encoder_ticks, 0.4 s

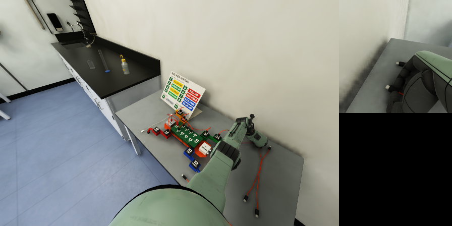R joints 43 54 30 -43 -67 119, 578 -644 0, 33 -37 -87, -77 -64 -2, 2, tips 22 40 129, 24 69 132, 8 53 89, -13 48 79. Torso joints 552. Base. Head 0 44. Camera 112 0 736, 72 0 -69, 0 -100 0
2535,2667,2391,1556,1282,3400,2,22,40,129,24,69,132,8,53,89,-13,48,79,552,0,0,2048,2048,2548

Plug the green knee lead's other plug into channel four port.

2536,2668,2385,1559,1288,3404,0,23,48,124,26,60,126,8,53,85,-13,48,75,551,0,0,2048,2048,2548
